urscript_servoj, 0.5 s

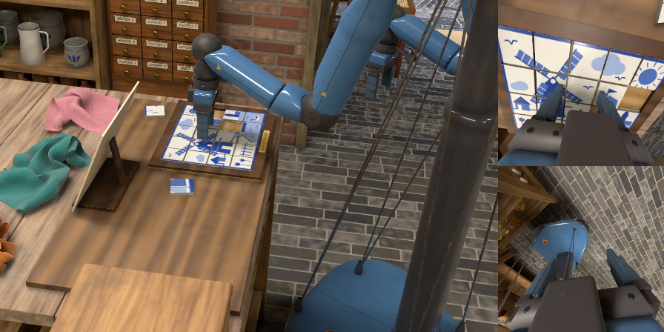R joints 6 -35 140 0 -106 -6, 220 -230 61, 0 0 -100, 0 -100 0, 94. L joints 7 9 102 0 -111 20, 480 264 56, 0 0 -100, 46 -89 0, 66. Torso joints 741. Base. Camera -465 1496 983, 45 -70 -56, -82 -57 5
servoj([0.1056, -0.6044, 2.4469, -0.0003, -1.8417, -0.1071]) # right
rq_move(0) # right
servoj([0.1200, 0.1572, 1.7719, -0.0003, -1.9311, 0.3547]) # left
rq_move(77) # left
set_torso([0.741])
set_base([0.000, 0.000, 0.0000])

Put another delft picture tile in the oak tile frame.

servoj([0.1033, -0.6051, 2.4477, -0.0005, -1.8416, -0.1049]) # right
servoj([0.2605, 0.1311, 1.8403, 0.0002, -1.9716, 0.2692]) # left
set_base([0.000, 0.000, -0.0002])
